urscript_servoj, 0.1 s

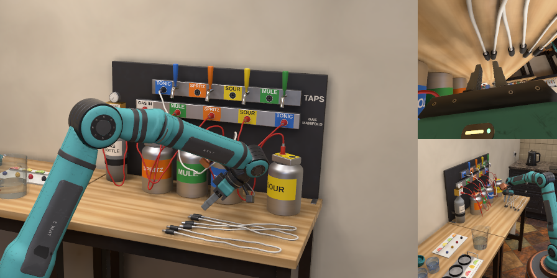R joints 58 22 91 29 98 -138, 515 -520 835, 15 66 -74, -97 24 1, 24. Camera -1216 -551 1493, 97 2 -24, 2 -100 3
servoj([1.0079, 0.3786, 1.5924, 0.5057, 1.7160, -2.4055])
rq_move(199)

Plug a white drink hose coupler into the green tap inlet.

servoj([1.0097, 0.4034, 1.5999, 0.5114, 1.7074, -2.4284])
